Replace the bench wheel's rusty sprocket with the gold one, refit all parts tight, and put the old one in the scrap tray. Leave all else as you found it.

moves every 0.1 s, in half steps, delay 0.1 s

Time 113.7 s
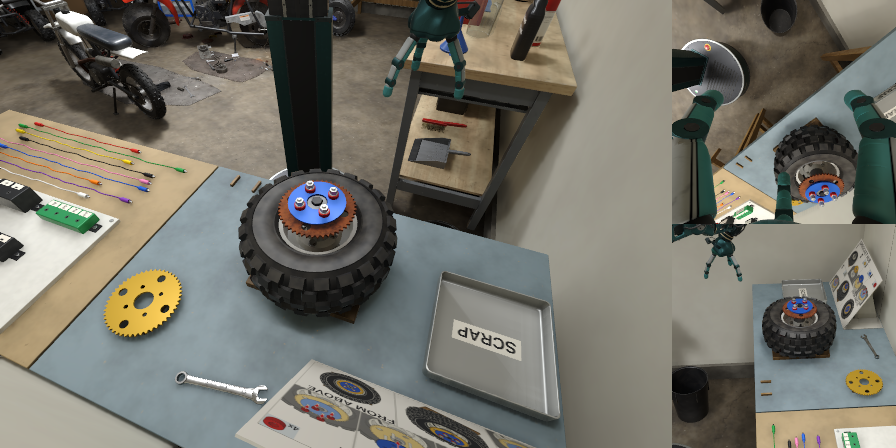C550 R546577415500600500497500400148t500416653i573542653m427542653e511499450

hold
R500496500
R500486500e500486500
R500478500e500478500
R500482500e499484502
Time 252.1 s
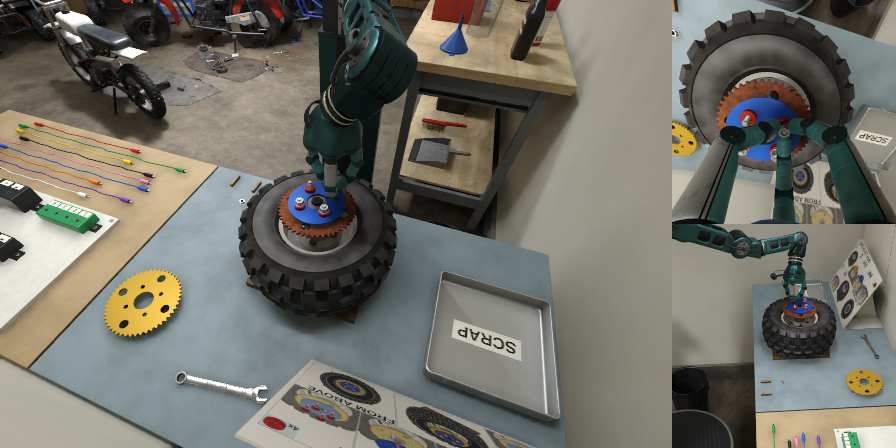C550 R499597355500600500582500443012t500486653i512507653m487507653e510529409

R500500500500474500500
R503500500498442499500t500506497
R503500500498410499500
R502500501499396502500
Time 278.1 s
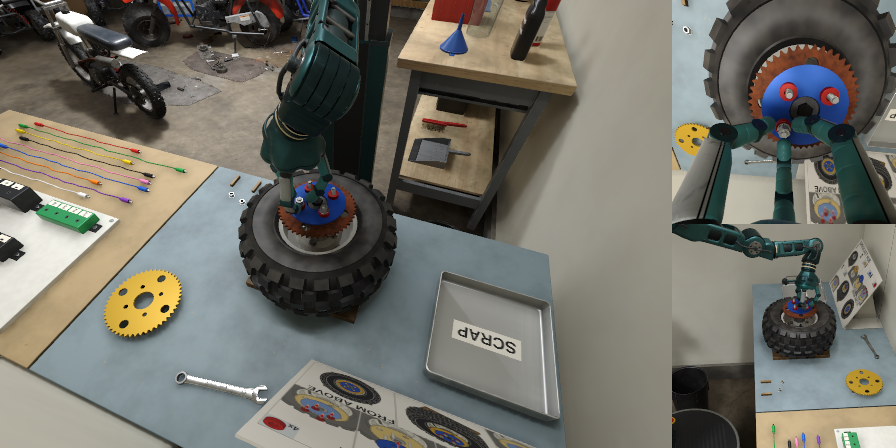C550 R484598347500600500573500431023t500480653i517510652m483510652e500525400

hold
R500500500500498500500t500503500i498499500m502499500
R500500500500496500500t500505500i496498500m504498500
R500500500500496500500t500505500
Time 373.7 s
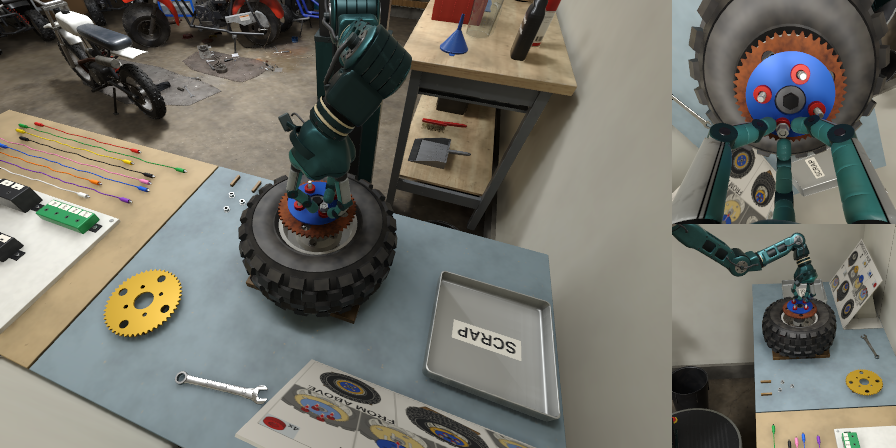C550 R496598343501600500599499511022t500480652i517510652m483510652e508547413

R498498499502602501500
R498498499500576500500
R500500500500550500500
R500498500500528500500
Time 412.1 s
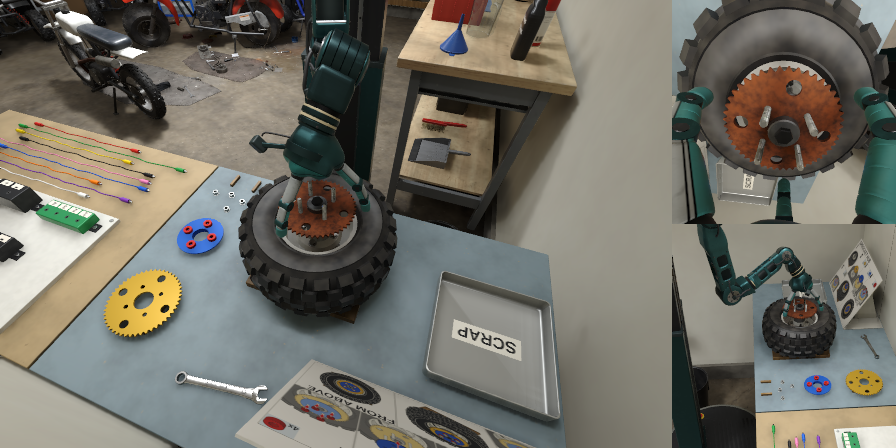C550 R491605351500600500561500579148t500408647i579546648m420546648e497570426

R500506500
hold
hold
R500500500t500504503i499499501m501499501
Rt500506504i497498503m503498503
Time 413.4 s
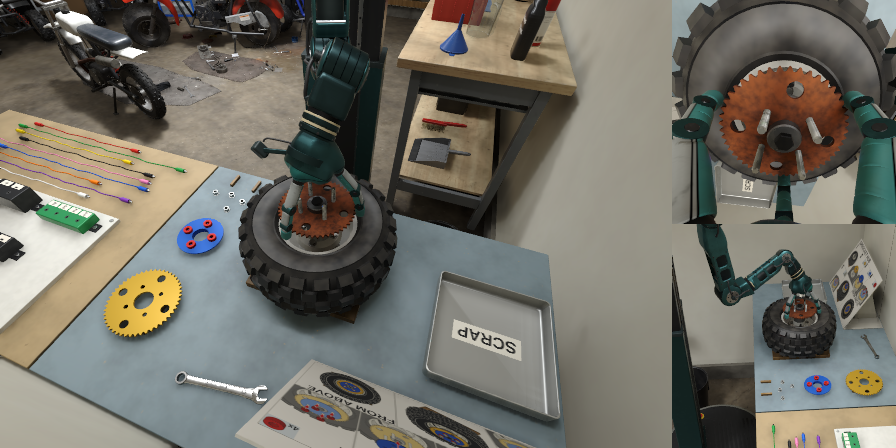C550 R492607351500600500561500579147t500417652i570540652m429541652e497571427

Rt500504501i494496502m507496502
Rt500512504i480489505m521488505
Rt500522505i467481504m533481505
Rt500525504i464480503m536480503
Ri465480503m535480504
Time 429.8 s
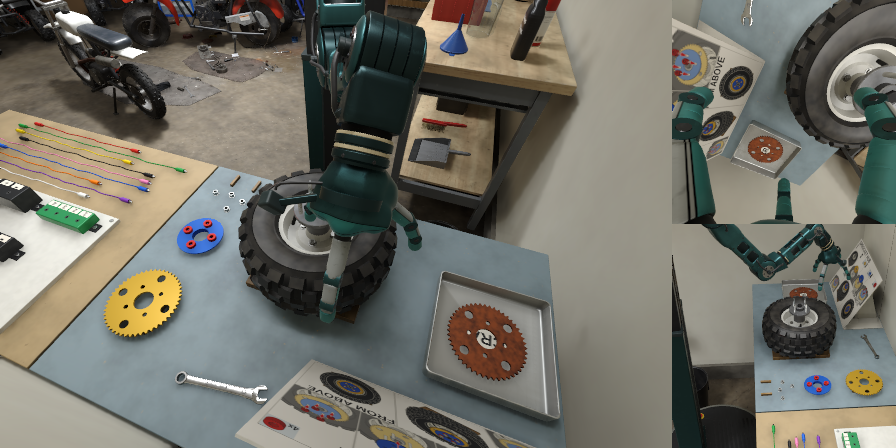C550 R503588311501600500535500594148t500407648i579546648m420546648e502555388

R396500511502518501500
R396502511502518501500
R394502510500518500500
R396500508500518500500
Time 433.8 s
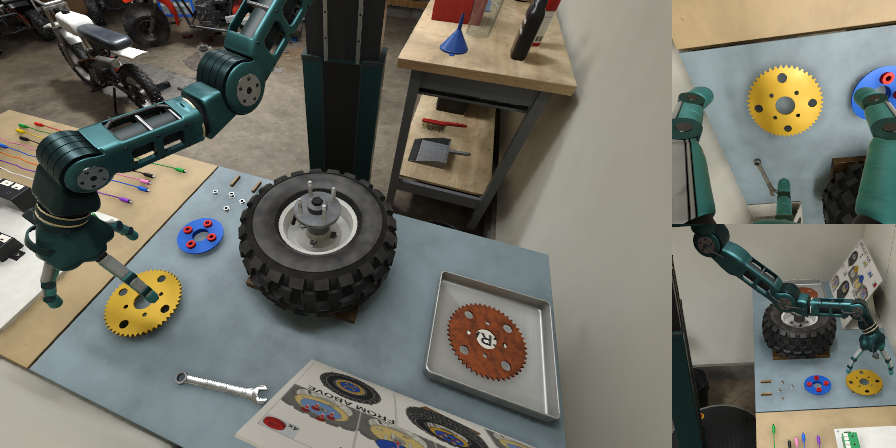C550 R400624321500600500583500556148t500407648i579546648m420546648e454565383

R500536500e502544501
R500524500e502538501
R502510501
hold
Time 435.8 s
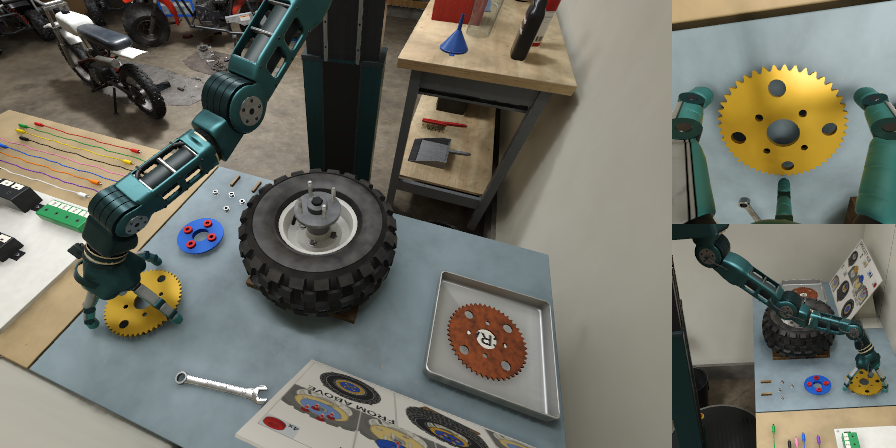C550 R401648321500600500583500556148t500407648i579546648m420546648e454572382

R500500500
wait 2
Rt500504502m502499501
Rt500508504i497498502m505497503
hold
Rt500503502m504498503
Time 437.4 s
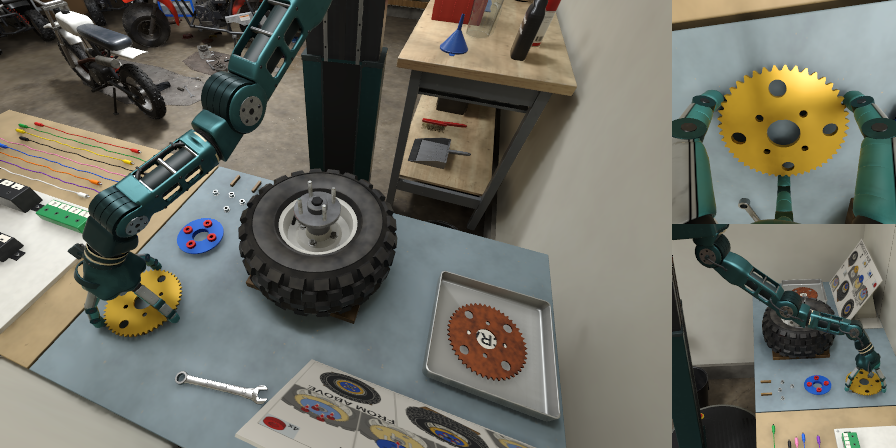C550 R401648321500600500583500556148t500415652i571541652m429541652e454572382

Rt500514504i486492505m517490505
Rt500523505i473485506m529483505
Rt500526504i466480504m535480503
Rt500525504m534480503
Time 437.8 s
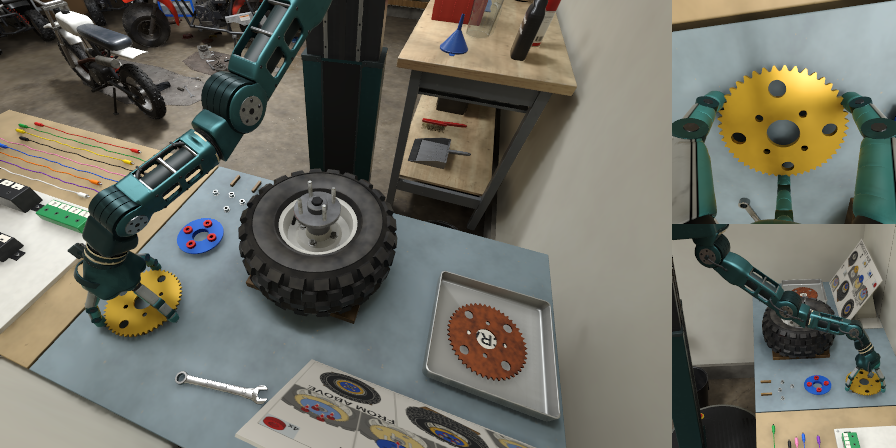C550 R401648321500600500583500556143t500419653i568539653m431540653e454572382

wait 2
R500498500
R500490500e502494501
R500478500e500478500
R498460499e500464500
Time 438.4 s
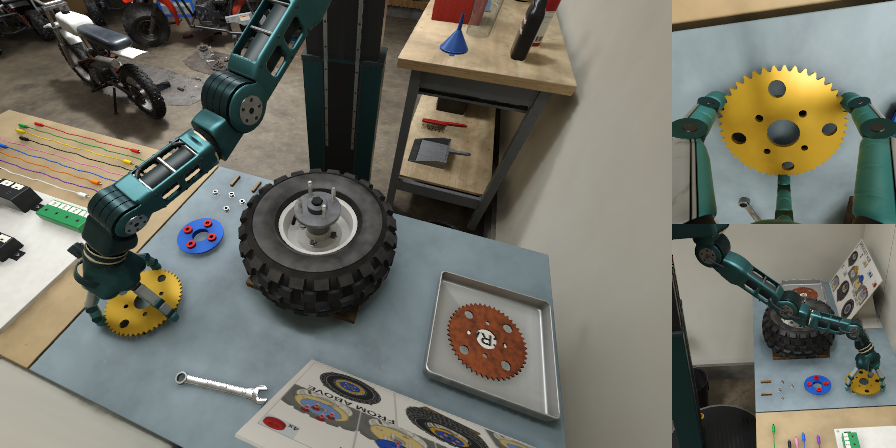C550 R401647321500600501583499556143t500419653i568539653m431540653e454572382

R500446500e503464503
R500440500m535481503e503468505
R502450501m535481503e503468503
R500456500m535482503e502464501
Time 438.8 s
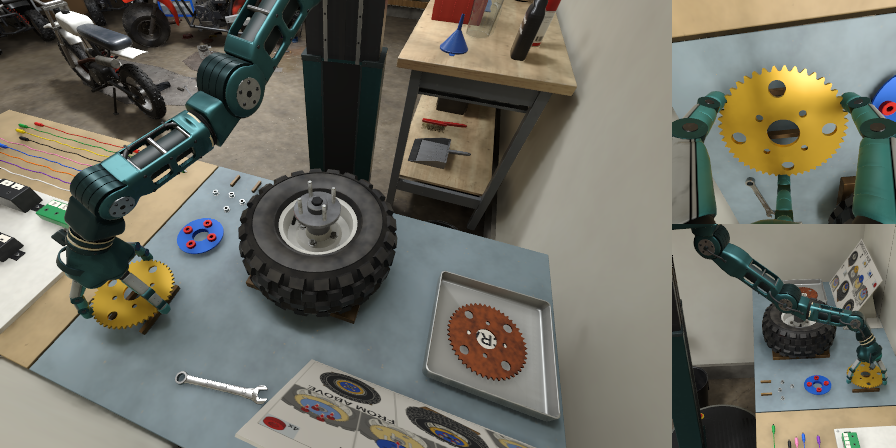C550 R401636321500600500583500556143t500419653i568539653m431540653e454564382

R500460500i467482503m535482503e500462500
R500462500m535482503e500460500
R502460501m535482503e500460500
R500456500m535482503e500460500
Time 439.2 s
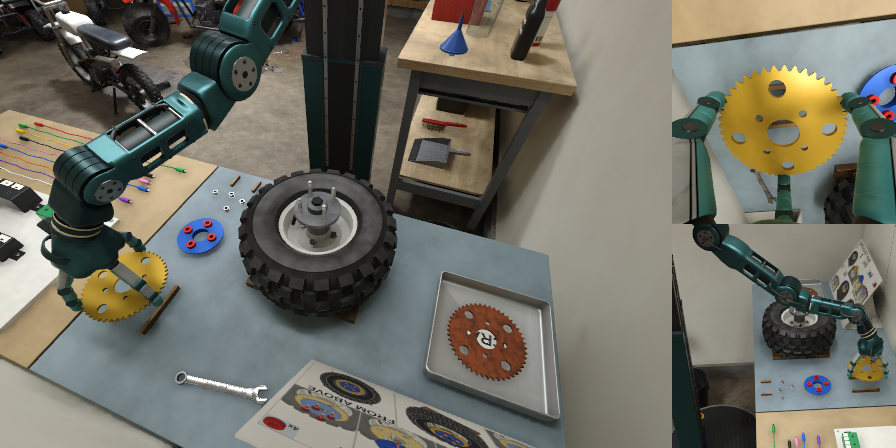C550 R401628321500600500583500556143t500419653i568539653m431540653e454556382

R500456500m536482503e500462500
R500460500i467482503m536482503e500462500
R500462500i467482503m536482503e500462500
R500460500i467482503m536482503e500464500
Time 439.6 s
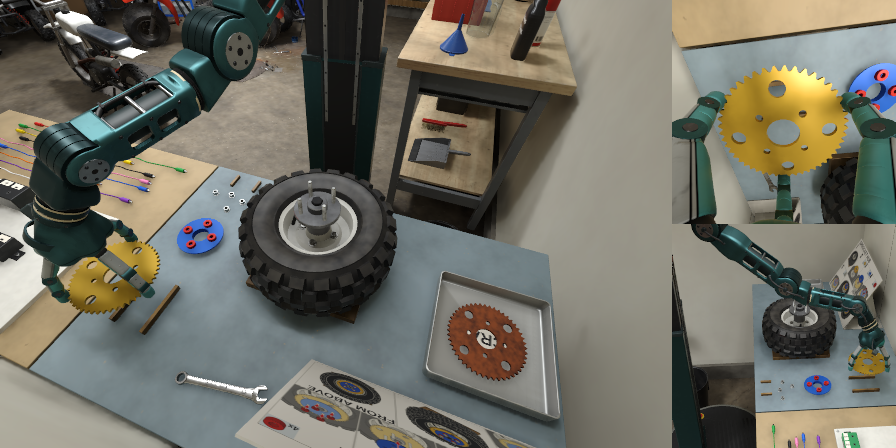C550 R401620321500600500583500556143t500419653i568539653m431540653e454548382

R502460501i467482503m536482503e502464501
R502462501i467482503m536482503e500460500
R502468501i467482503m536483503e497456497
R500478500i467483503m536483503e497466497
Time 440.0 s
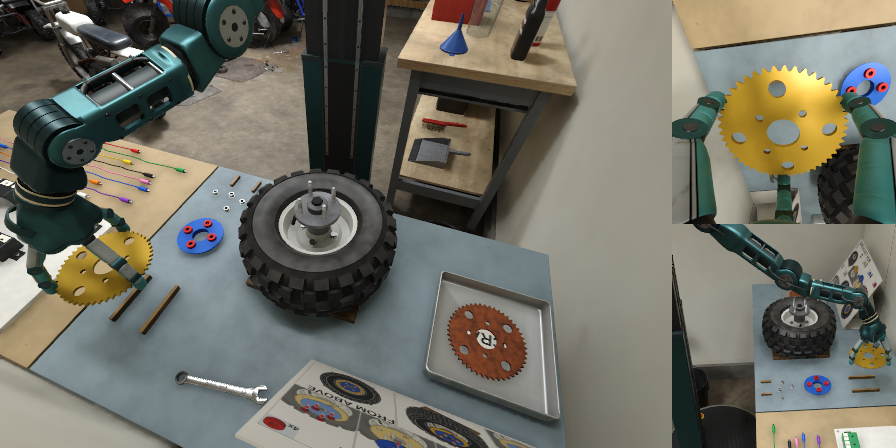C550 R401612321500600500583500556143t500419653i568539653m431540653e454539382

Ri467483503m536483503
Ri467483503m536483503
Ri467483503m536483503
Ri467483503m537483503
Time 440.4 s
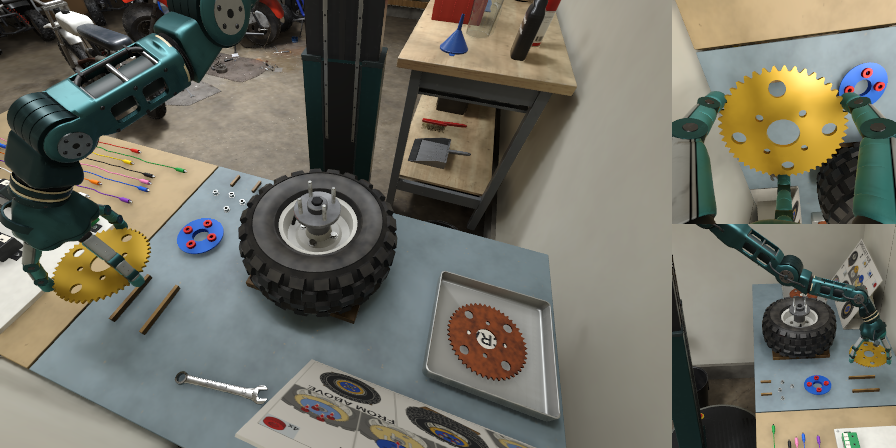C550 R401610321500600500583500556143t500419653i568539653m431540653e454535382

Ri467483503m537483503
R500490500i467483503m537483503
R500478500i467483503m537483503
R502464501i467483503m537483503
R502454501i467483503m537483503
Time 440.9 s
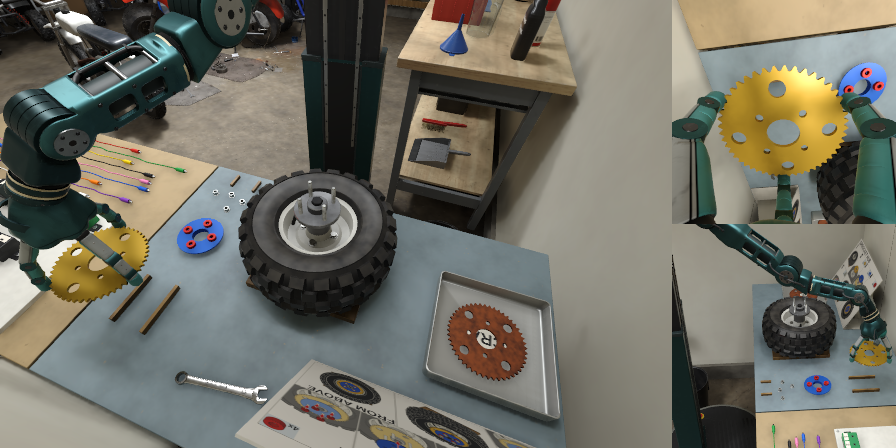C550 R401609321500600500583500556143t500419653i568539653m431540653e454536382

R504442501i467483503m537484503
R512428505t501525504i467483503m537484503
R532430512t501525504i467483503m537484503
R560446519t501525504i467483503m537484503
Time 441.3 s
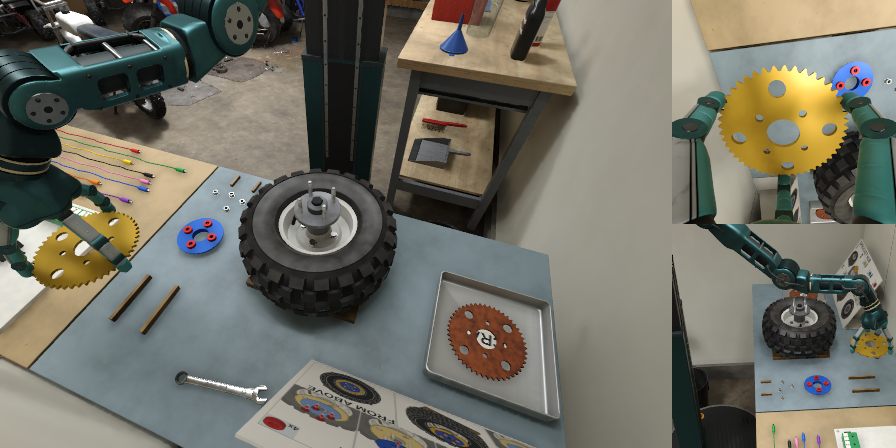C550 R402597321500600500583500556143t500419653i568539653m431540653e456540384

R582466528t501525504i467483503m537484503
R593480532t501525504i467484503m538484503
R601490533t501525504i467484503m538484503
R601496533t501525504i467484503m538484503
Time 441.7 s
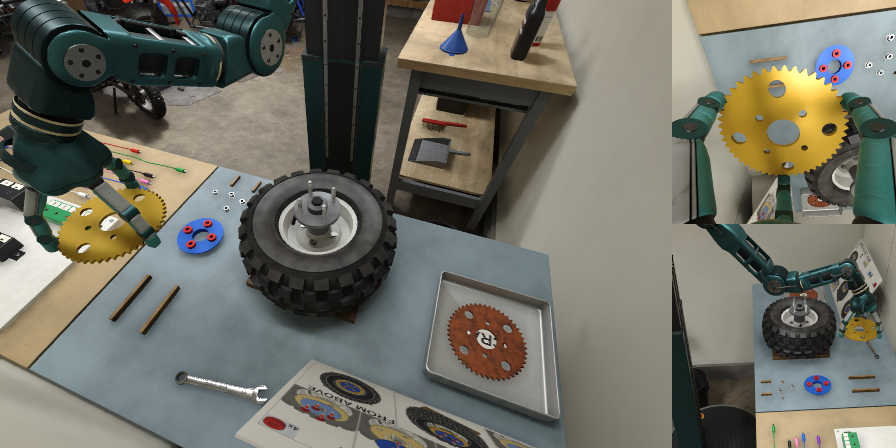C550 R418589327500600499583501556142t500419653i568539653m431540653e467551391

R599498532t501525504i467484503m538484503
R598500533t501525504i467484503m538484503
R598500533t501525504i467484503m538484503
R601500533t501525504i467484503m538485503
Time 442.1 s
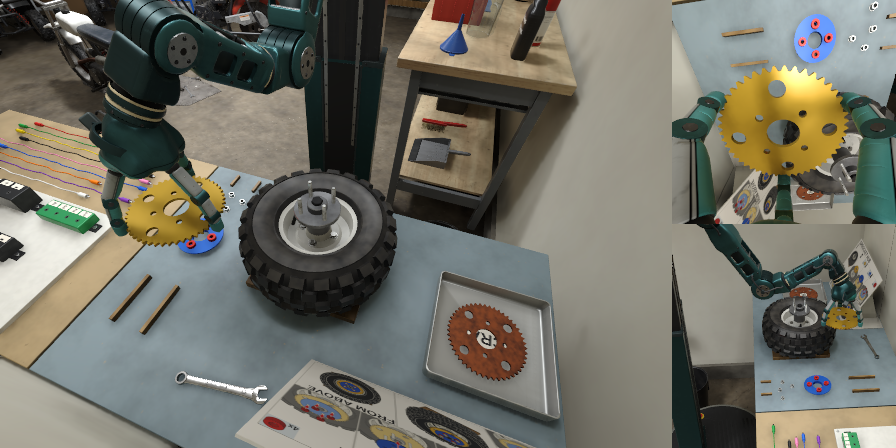C550 R440589334500600500583501556142t500419653i568539653m431540653e479560399

R601498533t501525504i467484503m538485503
R601498533t501525504i467484503m538485503
R599498532500500500500t501525504i467484503m538485503
R599500532t501525504i467484503m538485503
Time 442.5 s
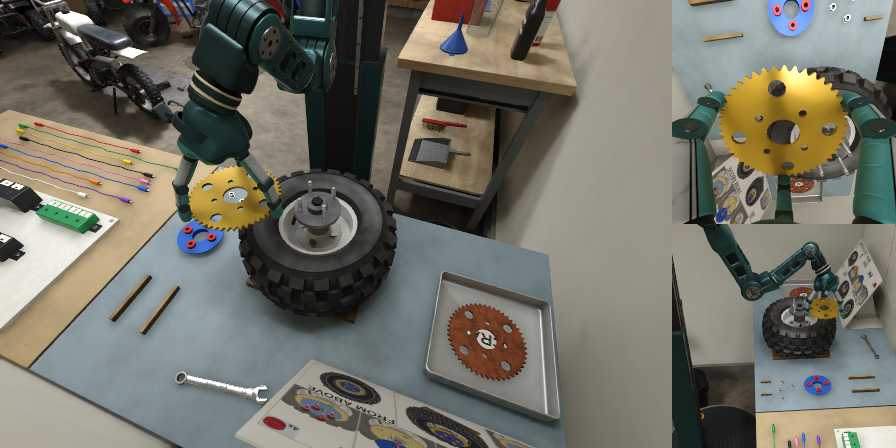C550 R462589341500600500583500556142t500419653i568539653m431540653e489565407

R595500531t501525504i467484503m538485503
R586498529t501525504i467484503m539485503
R573500525t501525504i467484503m539485503
R557504520t501525504i467484503m539485503
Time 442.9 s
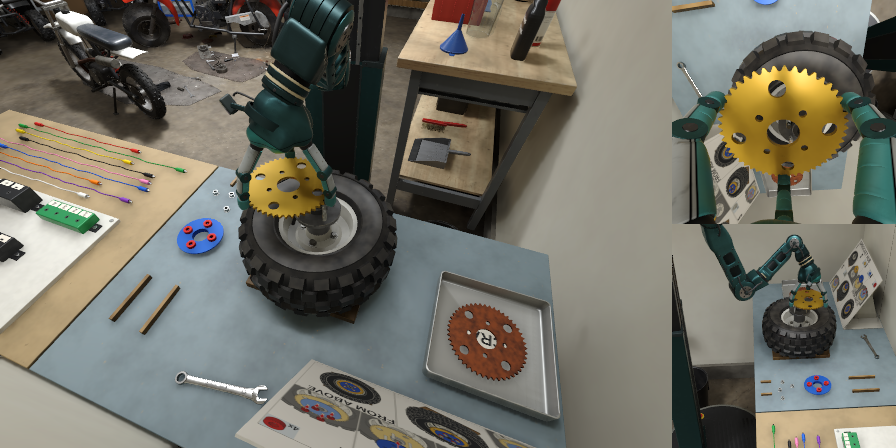C550 R482589348499600499583501556142t500419653i568539653m431540653e496568413

R539508512t501525504i467484503m539485503
R520512507t501525504i467484503m539485503
R507514504t501525504i466484503m539485503
R502508501t501524504i466484503m539485503
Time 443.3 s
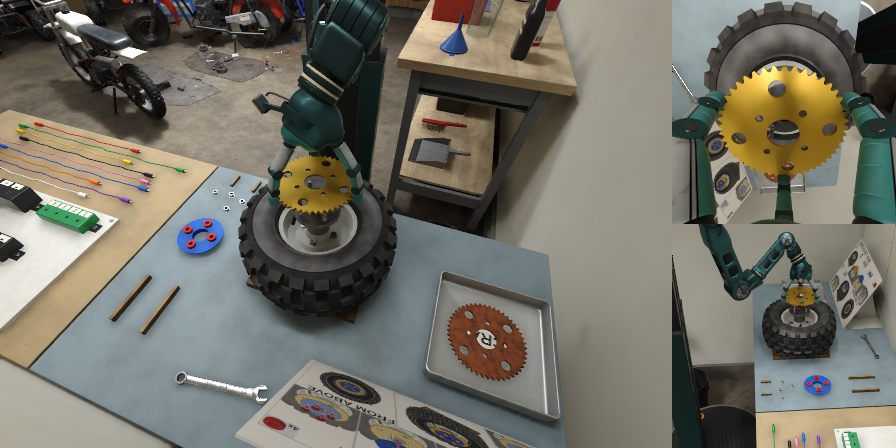C550 R492591351499600499583501556142t500419653i568539653m431540653e499569417

Rt501524504i466484503m539485503
Rt501524504i466484503m539485503
R500498500t501524504i466484503m539485503
Rt501524504i466484503m539485503
Rt501524504i466484503m539485503
Rt501524504i466484503m539485503
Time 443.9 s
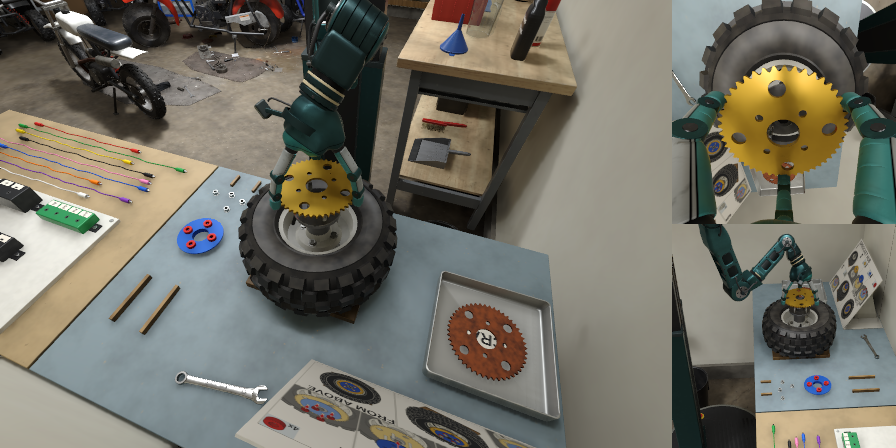C550 R492593351500600500583500556143t500419653i568539653m431540653e499569417

Rt501524504i466484503m539485503
Rt501524504i466484503m539485503
Rt501524504i466484503m539485503
R499500502t501524504i466484503m539485503
R499508502500502500500t501524504i466484503m539486503
R499514502t501524504i466484503m540486503
R499514502t501524504i466484503m540486503
R499512502t501524504i466484503m540486503
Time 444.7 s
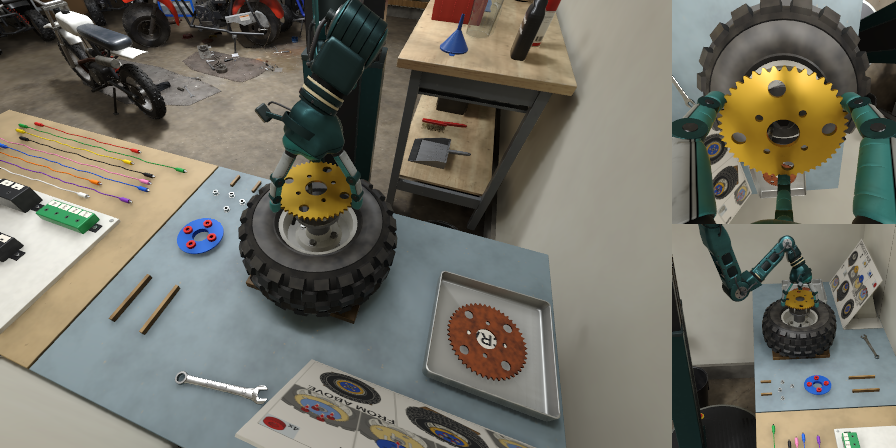C550 R492595351500600500584500555143t500419653i568539653m431540653e499569418

R502510501t501524504i466485503m540486503
R502506501t501524504i466485503m540486503
Rt501524504i466485503m540486503
R500498500t501524504i466485503m540486503
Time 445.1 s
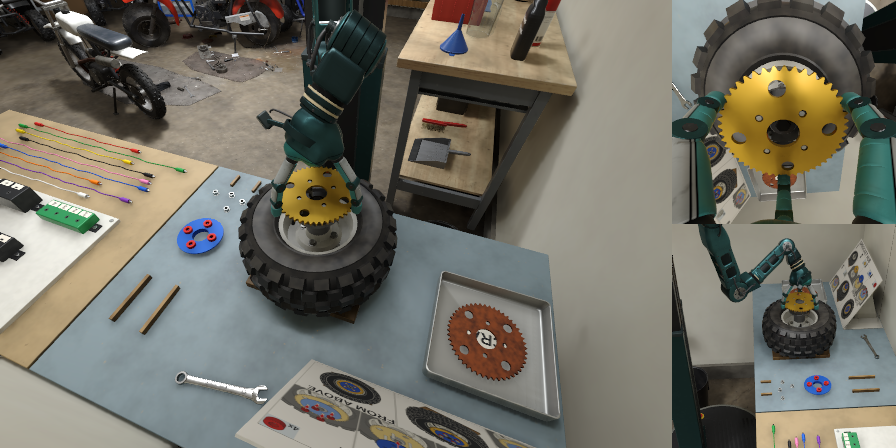C550 R492598351500600500584500555143t500419653i568539653m431540653e499569420

R500498500t501524504i467485503m540486503
Rt501524504i467485503m540486503
Rt501524504i466485503m540486503
Rt501524504i466485503m540486503
Rt501524504i466485503m540486503
Rt501524504i467485503m540486503
Rt501524504i467485503m540486503
Rt501524504i466485503m540486503
R499500502t501524504i466485503m540486503
R499508502t501523504i467485503m540486503
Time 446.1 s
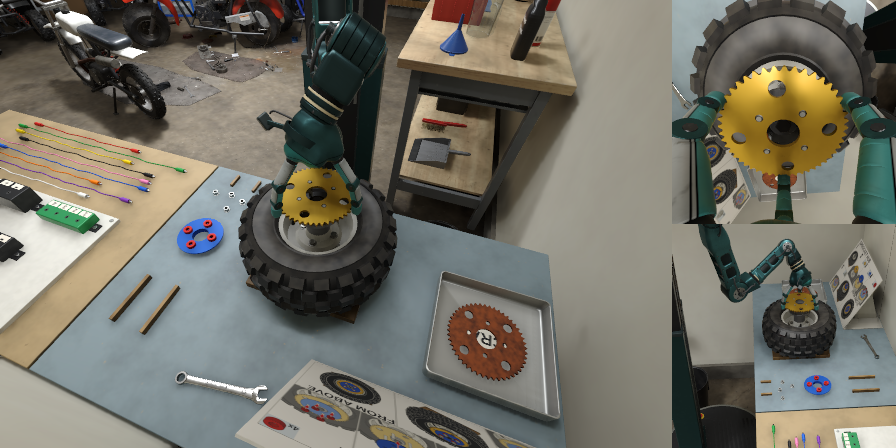C550 R492598351500600500584500555143t500419653i568539653m431540653e499569420

R500514500t501523504i467485503m540486503
R500516500t501523504i466485503m540486503
R499518502t501523504i466485503m540486503
R500518503t501523504i467485503m541486503
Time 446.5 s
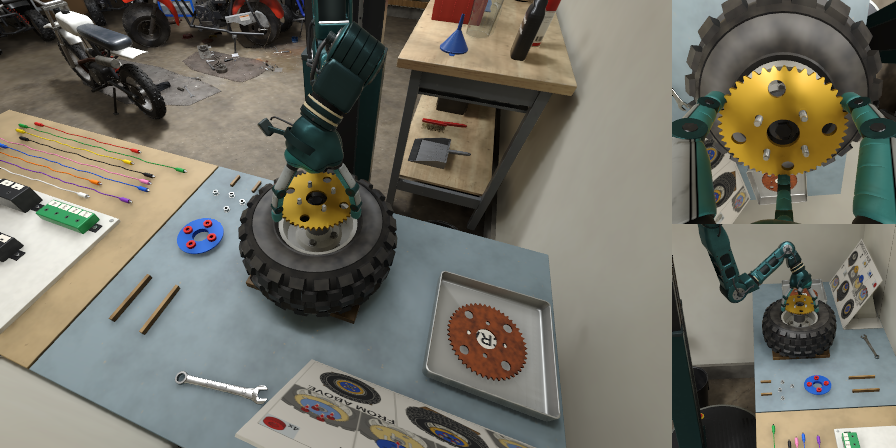C550 R492601351500600500584500555143t500419653i568539653m431540653e498570421

R500516503t501523504i467485503m541486503
R499514502t501523504i467485503m541486503
R500508500t501523504i466485503m541486503
R500504500t501523504i467485503m541486503
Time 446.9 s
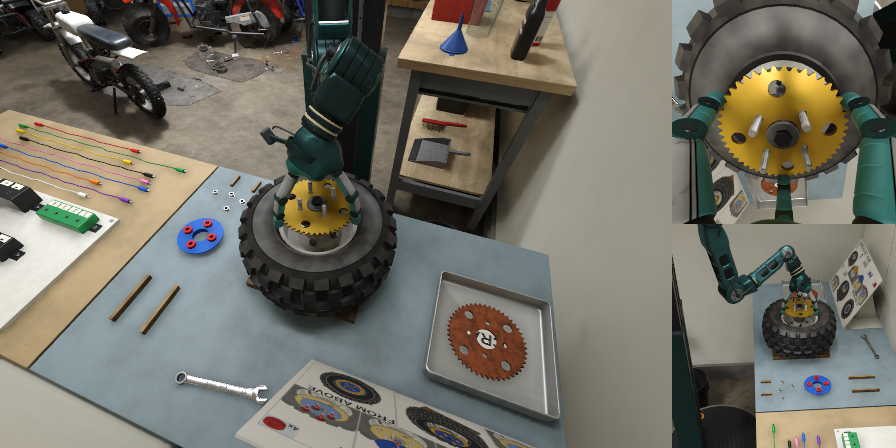C550 R492606351500600500584500555143t500419653i568539653m431540653e498570423

Rt501523504i467486504m541486503
Rt501523504i467485503m541486503
Rt501523504i466485503m541487503
Rt501523504i467485503m541487503
Rt501523504i467486504m541487503
R499500502t501513503i482492504m522492504
Rt500501501i498499501m502499501
R499500502t500499500i501500500m499500500
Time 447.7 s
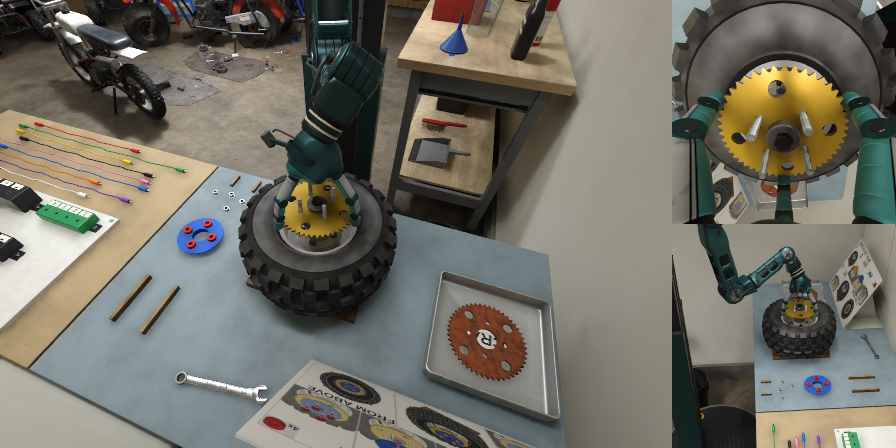C550 R492607351500600500584500555143t500419653i568539653m431540653e498570423

Rt500499500i501501500m499500500
R500498500t500499500i501501500m499500500
Rt500498499i502501500m499501500
R500494500t500493497i506504497m494504497
R500484500t500494497
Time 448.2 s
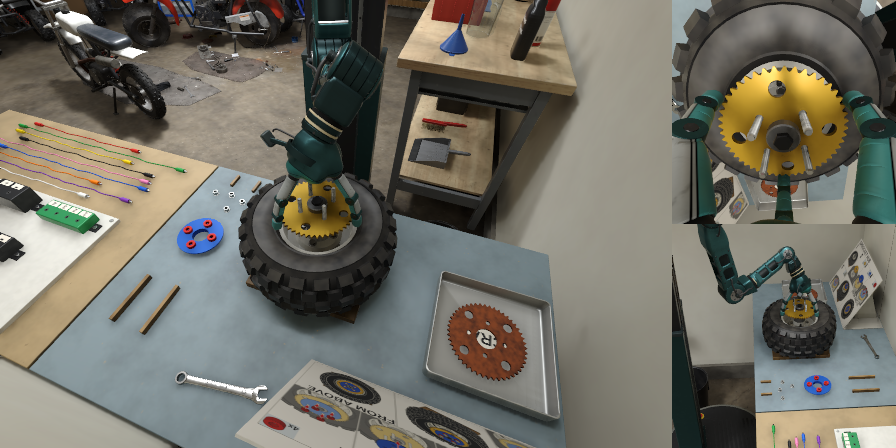C550 R492606351500600500584500555148t500415652i572541653m428542652e498570423

R500470500i505503497
R500456500
R500448500
R502444501
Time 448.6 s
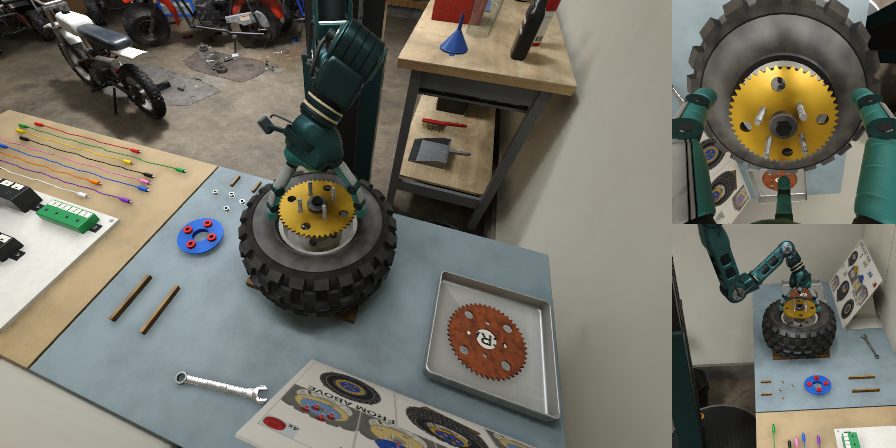C550 R492599351500600499584501555148t500410650i577545650m423545649e498570421

R500450500
R500468500
R500482500
R500490500
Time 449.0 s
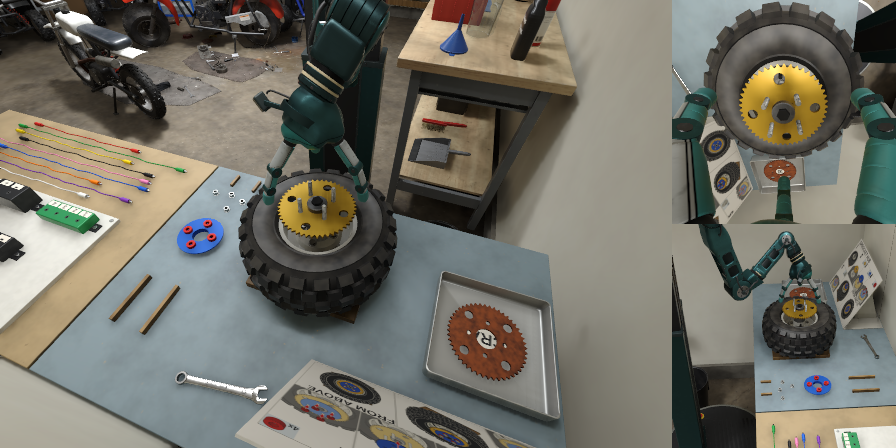C550 R492590351500600499584501555148t500410650i577545649m423545649e499568416

hold
R500498500
hold
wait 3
R485500503500504500500t500511503i496498503m503498503
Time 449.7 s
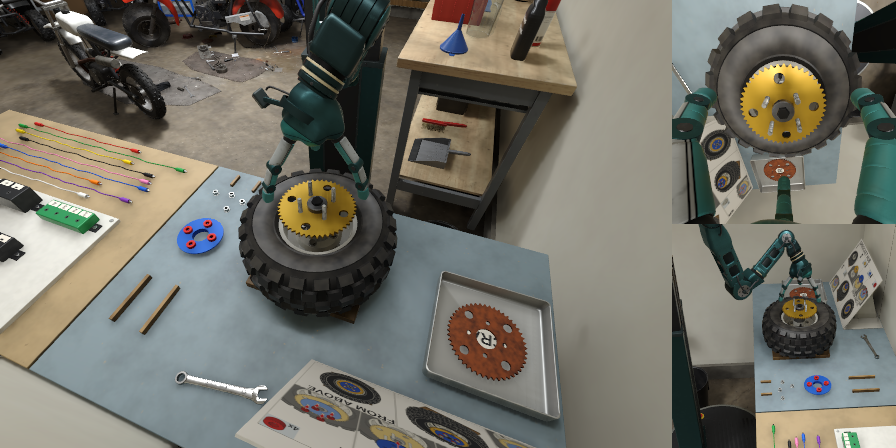C550 R492589351500600500584500555148t500410650i577545649m423545649e499568415

R465500507500508500500t500517503i491495503m508495503
R440500512500512500500t500514502i490494503m511494503
R419500515500516500500t500504500i491495501m510494501
R406500517500518500500t500498500m504497500
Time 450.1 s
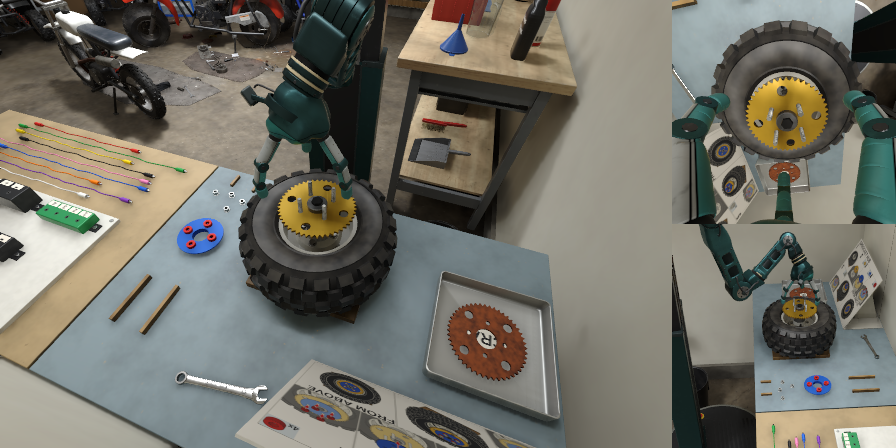C550 R484589353500600500587500550141t500425653i570540652m430540652e497568416

R399500519500520500500i496498500m504498500
R395498521500522503500t500499500i497498500
R395498518500522503500t500502500
R395500518500522503500t500504500
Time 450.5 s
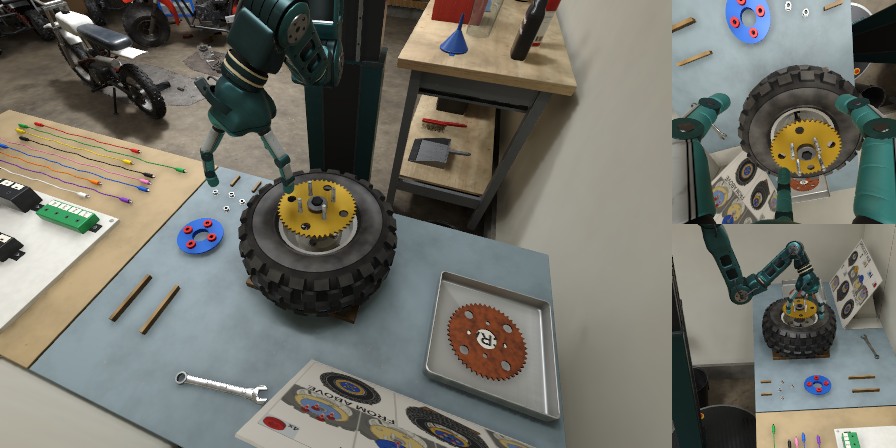C550 R462588357500600500593500536132t500423653i564537653m436537653e491568416

R397502520499522502500t500505501i494496501m507496501
R397506520500524500500t500501500i500500499m501500500
R398516518502526501500t500503501i496498501m504498501
R406536517500524503500t500500499i503502499m497502499
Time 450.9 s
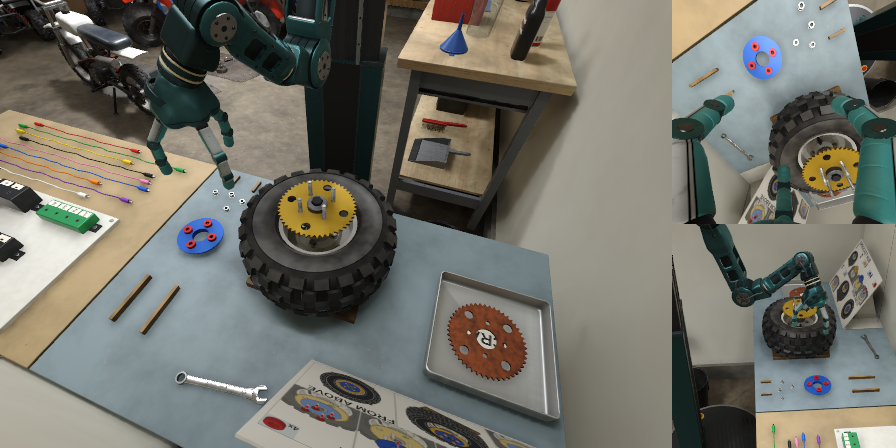C550 R439589361501600500598499520123t500428653i560534653m440534653e483567414

R417554514500520503500
R437574512500512503500
R457590508
R476602503
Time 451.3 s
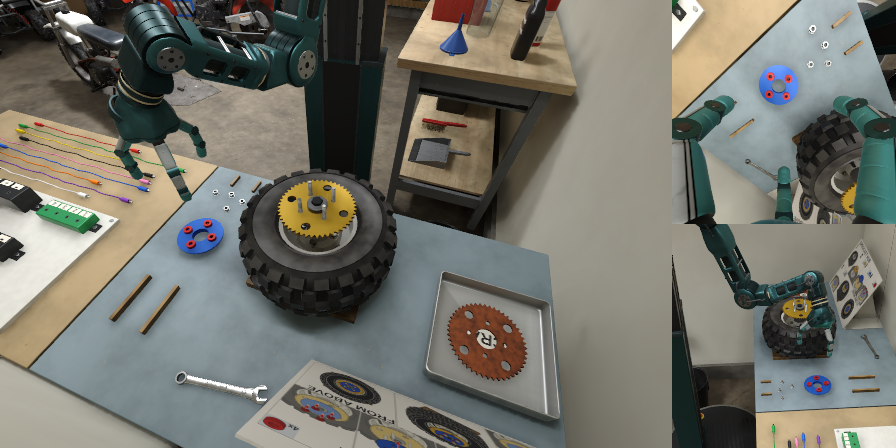C550 R421601365500600500600500505127t500428652i562536652m438536652e477566414

R490604499
R498598499
R503586500
R503562500
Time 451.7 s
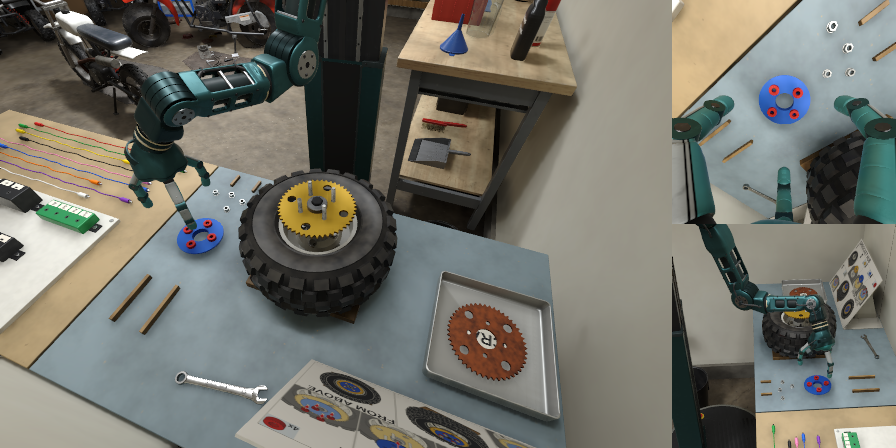C550 R417623365500600500600500505128t500428652i562536652m437536652e477566416

R503538500
R501518498
R501508498
hold
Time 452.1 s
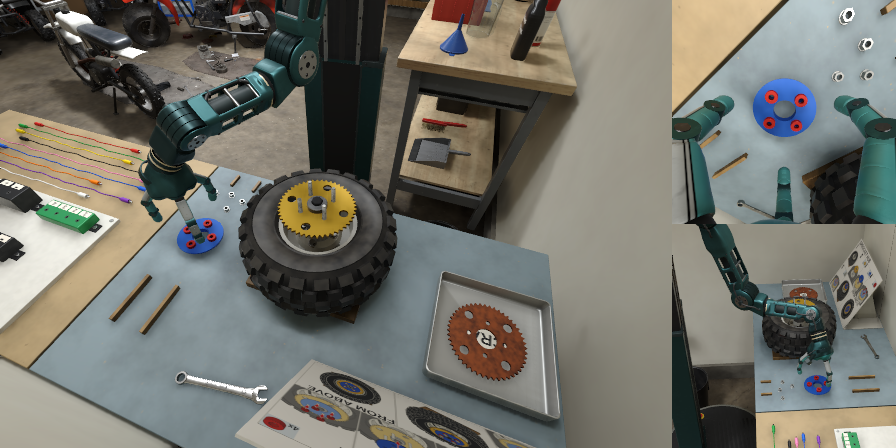C550 R417632365500600500600500505128t500428652i562536652m437536652e477566416

hold
R500500500
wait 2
R500512500
R500528500
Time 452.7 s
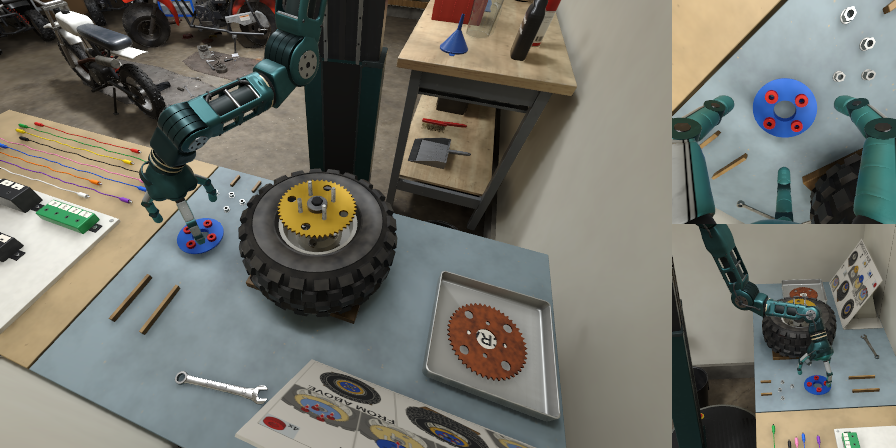C550 R417633365499600500600501505128t500428652i562536652m437536652e478566416

R502540501
R502546501
R501544498
R501536498
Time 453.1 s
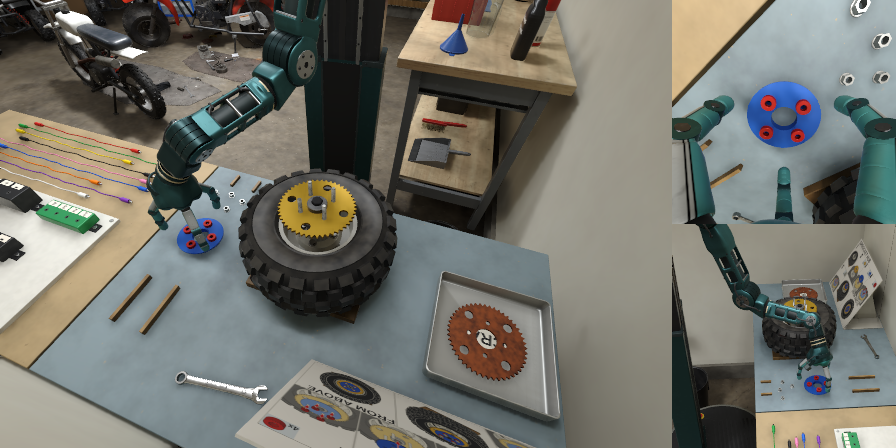C550 R417641365500600500600500505128t500428652i562536652m437536652e476566415

R500528500
R500522500
R500512500
R500506500
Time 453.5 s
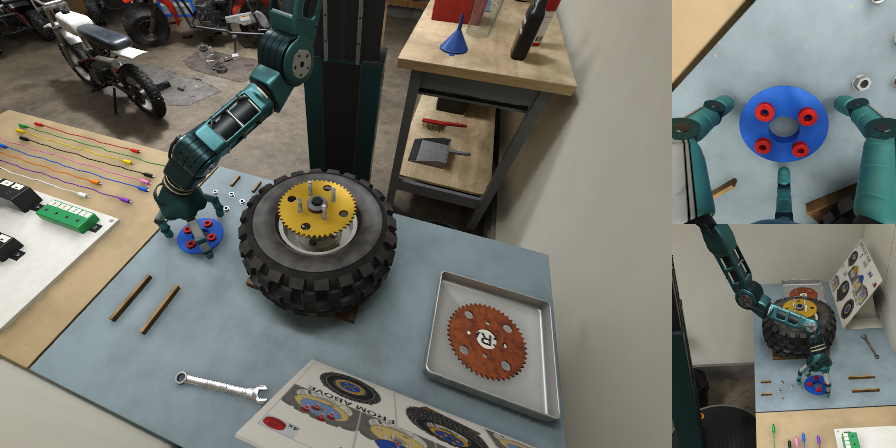C550 R417648365499600500600501505128t500428652i562536652m437536652e475565413

hold
hold
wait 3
Rt500507500i495497500m505497500
hold
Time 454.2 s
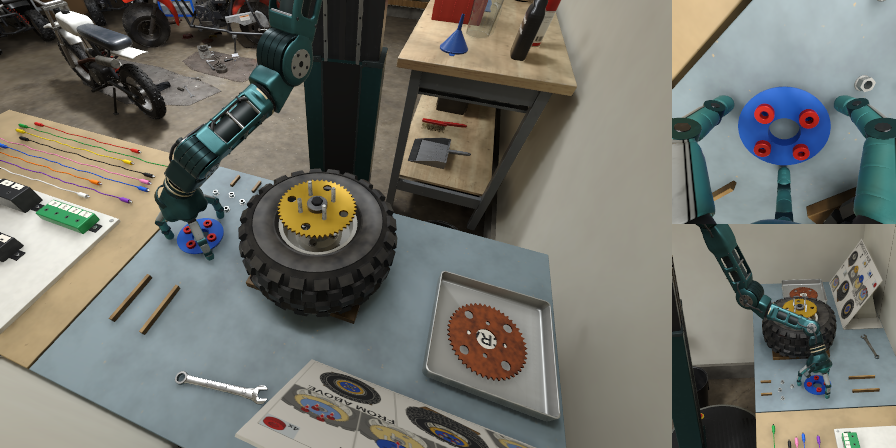C550 R417648365499600500600501505128t500428652i562536652m437536652e475564412

Rt500505500i495497500m505497500
Ri495497500m505497500
Ri495497500m505497500
Rt500501500i495497500m505497500
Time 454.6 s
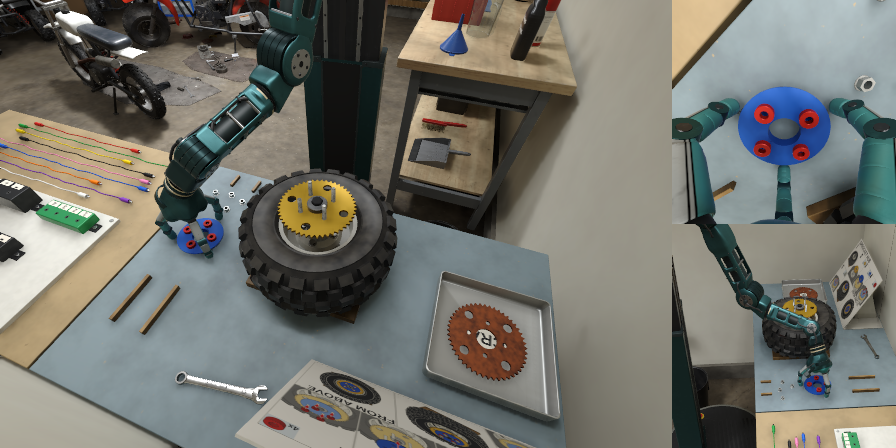C550 R417648365499600500600501505114t500434652i557533652m443533652e475564412

Rt500503500i495497500m505497500
Rt500504500i499499500m501499500
Rt500504500
Rt500504500
